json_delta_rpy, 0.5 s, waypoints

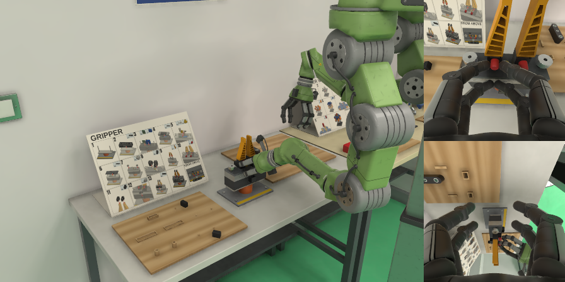R 433 -255 229, 7 25 -97, -96 26 0, 60, tips 19 -38 146, 18 38 147, -18 38 146, -18 -38 146. L 472 22 130, 81 -20 -55, -25 -97 0, 13, tips 19 14 146, 18 -14 146, -18 -8 145, -18 7 146. Base. Camera -190 1054 762, 57 -72 -40, -78 -62 -2

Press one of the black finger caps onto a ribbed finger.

{"right": {"position": {"x": 0.2, "y": -0.2, "z": -0.1}, "thumb": {"thumb_x": 0.0, "thumb_y": -0.1, "thumb_z": -0.2}, "index": {"index_x": 0.0, "index_y": 0.3, "index_z": -0.1}, "middle": {"middle_x": 0.0, "middle_y": -0.8, "middle_z": 0.0}, "ring": {"ring_x": 0.0, "ring_y": -0.3, "ring_z": 0.0}}, "left": {"position": {"x": -23.0, "y": 13.9, "z": 16.0}, "rotation": {"roll": -2.6, "pitch": 3.2, "yaw": 2.2}, "grip": 0.25, "thumb": {"thumb_x": 0.0, "thumb_y": 10.1, "thumb_z": 0.6}, "index": {"index_x": 0.0, "index_y": -9.1, "index_z": 0.1}, "middle": {"middle_x": 0.0, "middle_y": -15.3, "middle_z": 1.0}, "ring": {"ring_x": 0.0, "ring_y": 15.3, "ring_z": 1.0}}, "base": {"forward": -0.2, "left": 0.1, "turn_left": 0.0}}
